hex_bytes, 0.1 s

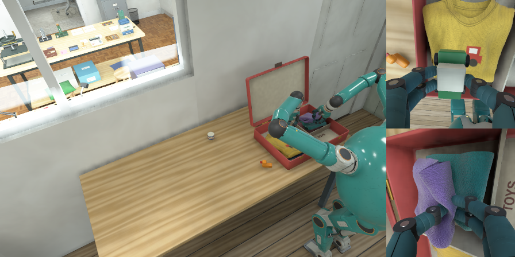R 723 1239 1384, -21 90 38, 44 44 -79, 3, tips 0 -11 145, 12 9 145, -12 9 144. L 489 1133 1194, 0 100 0, 88 0 48, 35, tips 0 26 145, 12 -25 146, -12 -25 146. Base. Camera 1334, -6 67 74, 100 9 0

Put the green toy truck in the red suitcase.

7FE8117FC800800800FFE800800800800800800800800800800800800800800800D7B800800800800800800800800800800800800
